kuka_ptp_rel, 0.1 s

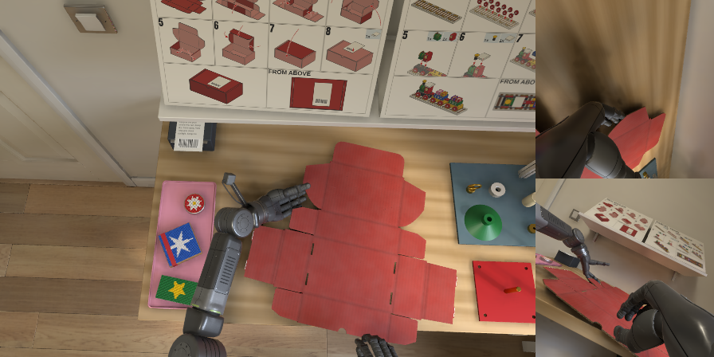R joints 42 25 -88 129 -41 -74 86, 383 63 55, 59 40 -70, 71 16 68, 13, tips 15 32 124, 21 58 126, 4 62 125, -12 61 122, -27 59 109. L joints 59 37 -37 54 93 -53 107, 724 282 76, 59 -80 3, -22 -13 97, 96, tips 15 12 123, 21 -105 125, 4 -106 125, -13 -107 122, -28 -105 102. Torso joints 208. Base. Camera 358 275 1163, 32 9 -94, 25 -97 -1

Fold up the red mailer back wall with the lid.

R: PTP_REL {A1 0.36, A2 -0.13, A3 0.46, A4 -0.09, A5 0.70, A6 0.13, A7 -0.26}
R: GRIP(4.6)
R: SET_thumb({thumb_x 0.0, thumb_y 1.0, thumb_z 0.1})
R: SET_index({index_x 0.0, index_y -3.4, index_z 0.5})
R: SET_middle({middle_x 0.0, middle_y -1.2, middle_z 0.4})
R: SET_ring({ring_x 0.0, ring_y -1.5, ring_z 0.0})
R: SET_little({little_x 0.4, little_y -2.8, little_z 0.2})
